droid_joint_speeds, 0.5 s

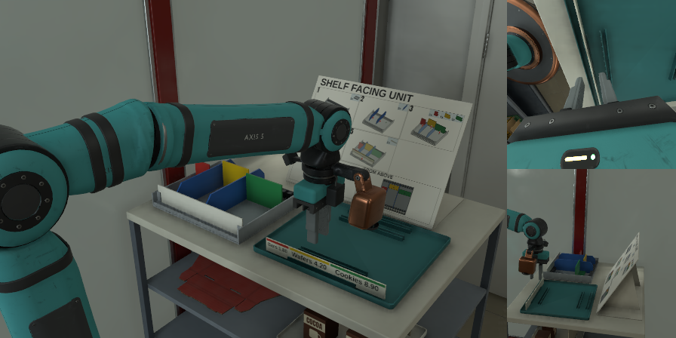R joints 2 -12 114 0 78 80, 530 -19 95, 0 1 -100, 99 13 0, 28. Camera -188 -601 658, 62 66 -42, 72 -69 -2

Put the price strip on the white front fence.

[0.02, 0.00, 0.02, 0.00, -0.02, -0.02, 0.74]
